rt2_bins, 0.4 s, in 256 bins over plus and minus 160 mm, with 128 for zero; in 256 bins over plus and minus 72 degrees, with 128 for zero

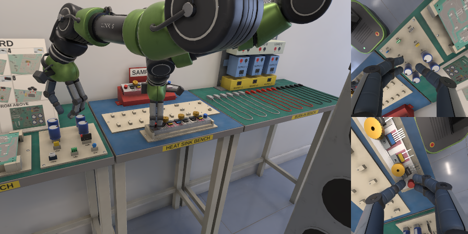R 418 138 43, 0 0 -100, -93 36 0, 15, tips 0 -17 145, 12 15 146, -12 16 146. L 446 392 113, 0 0 -100, 71 70 0, 24, tips 0 21 145, 12 -20 146, -12 -20 146. Base. Camera -190 427 392, 77 -46 -43, -48 -87 7

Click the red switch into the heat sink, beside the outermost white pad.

0 128 128 131 128 128 128 223 128 128 128 128 128 128 128 128 128 128 128 128 128 128 128 206 128 128 128 128 128 128 128 128 128 128 128 128
